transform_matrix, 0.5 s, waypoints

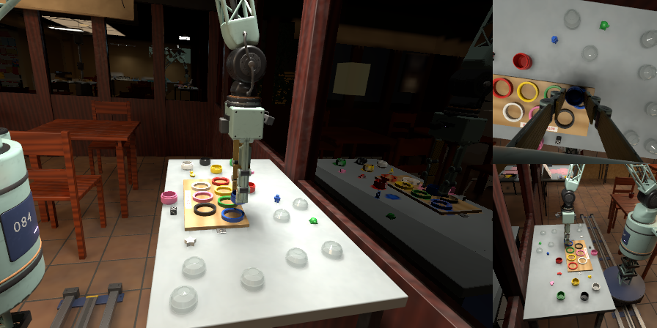R 651 53 73, 2 1 -100, 0 -100 -1, 49. Base. Camera 487 -642 385, 23 92 -31, 97 -22 7
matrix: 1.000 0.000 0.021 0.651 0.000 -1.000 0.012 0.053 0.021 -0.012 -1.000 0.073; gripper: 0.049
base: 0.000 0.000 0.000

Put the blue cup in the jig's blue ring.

matrix: 1.000 0.000 0.000 0.630 0.000 -1.000 0.002 0.032 0.000 -0.002 -1.000 0.059; gripper: 0.044
